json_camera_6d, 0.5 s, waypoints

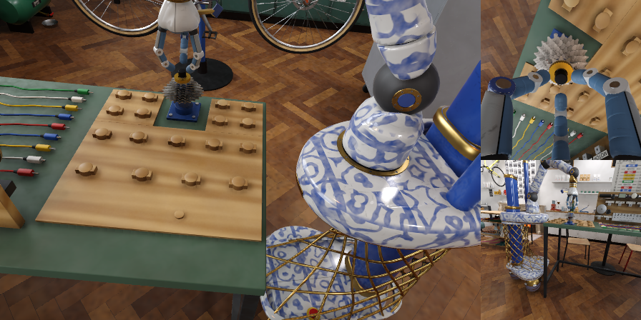R -140 -230 773, -8 70 71, -6 70 -71, 33, tips 0 -24 146, 21 12 147, -21 12 147. Base. Camera 1401, 8 -70 -71
{"arm": {"position": [-0.140, -0.230, 0.773], "rotation": [0.995, 0.096, 0.016, -0.057, 0.703, -0.709], "gripper": 0.033, "thumb": [0.000, -0.024, 0.146], "index": [0.021, 0.012, 0.147], "middle": [-0.021, 0.012, 0.147]}, "base": [0.000, 0.000, 0.000]}

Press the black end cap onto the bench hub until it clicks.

{"arm": {"position": [-0.141, -0.231, 0.773], "rotation": [0.995, 0.096, 0.016, -0.057, 0.703, -0.709], "gripper": 0.024, "thumb": [0.000, -0.020, 0.146], "index": [0.016, 0.009, 0.147], "middle": [-0.016, 0.009, 0.147]}, "base": [0.000, 0.000, 0.000]}
